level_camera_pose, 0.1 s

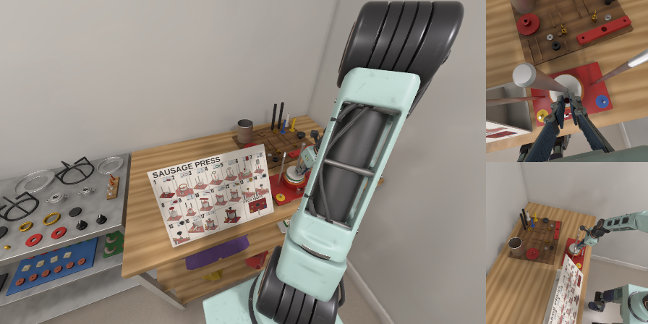R 250 585 537, -13 94 32, 93 0 36, 12. Base. Camera 709, 0 70 71, 100 0 0
R563646384487594532593500536012 B500500500

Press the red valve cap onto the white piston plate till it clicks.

R563648384487594532593500536007
